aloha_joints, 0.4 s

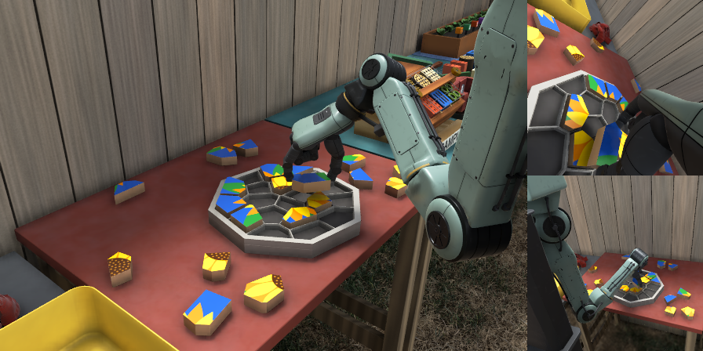R joints 37 -1 122 33 -98 -69, 468 -156 98, 13 -17 -98, 78 63 0, 46, tips 20 13 149, 20 102 150, 8 54 75, -13 51 67. Torso joints 727. Base. Camera -37 667 606, 54 -70 -47, -79 -61 0
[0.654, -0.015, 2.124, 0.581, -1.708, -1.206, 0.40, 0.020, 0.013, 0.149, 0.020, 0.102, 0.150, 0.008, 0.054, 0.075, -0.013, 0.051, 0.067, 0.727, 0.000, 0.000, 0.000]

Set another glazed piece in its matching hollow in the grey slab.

[0.587, -0.133, 2.222, 0.696, -1.863, -1.423, 0.27, 0.021, 0.032, 0.147, 0.021, 0.084, 0.149, 0.008, 0.055, 0.075, -0.013, 0.051, 0.067, 0.728, 0.000, 0.000, 0.000]
